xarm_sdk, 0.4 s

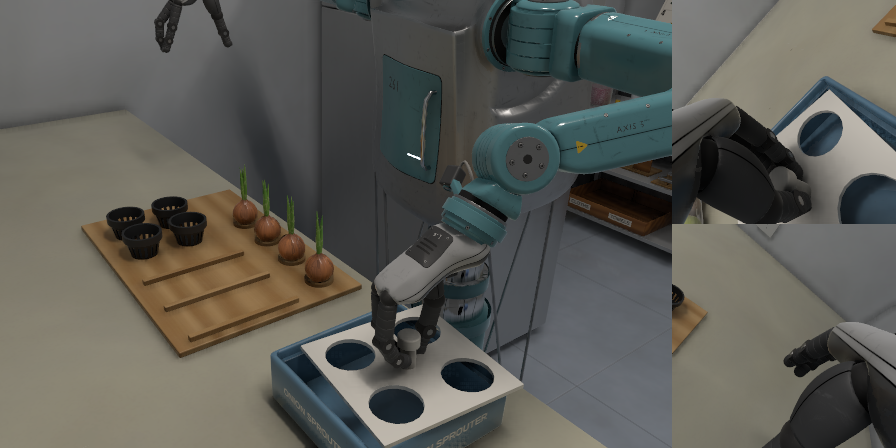R 442 -275 1114, 0 0 -100, 100 0 0, 96, tips 15 -12 123, 21 106 124, 4 106 125. L 424 493 936, 0 0 -100, -99 -11 0, 11, tips 15 -30 125, 21 -56 125, 4 -56 126. Base. Camera 716 949 1345, -38 -81 -44, -91 42 1
right.set_servo_cartesian([442.0, -274.6, 1114.3, 180.0, 0.0, 90.0])
right.set_gripper_position(850)
right.move_thumb(15.0, -12.0, 123.1)
right.move_index(21.2, 105.6, 124.3)
right.move_middle(4.0, 106.3, 125.3)
left.set_servo_cartesian([423.9, 493.1, 936.5, -179.9, 0.1, -83.6])
left.set_gripper_position(96)
left.move_thumb(15.0, -30.1, 124.6)
left.move_index(21.4, -56.0, 125.5)
left.move_middle(3.6, -55.9, 125.6)
base.move(0.0, 0.0, 0.0)

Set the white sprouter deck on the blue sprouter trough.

left.set_servo_cartesian([423.8, 493.1, 936.9, -179.8, 0.1, -83.6])
left.set_gripper_position(0)
left.move_thumb(16.0, -45.1, 120.6)
left.move_index(20.7, -45.5, 122.8)
left.move_middle(4.4, -53.0, 123.7)
base.move(-0.1, 0.0, 0.0)
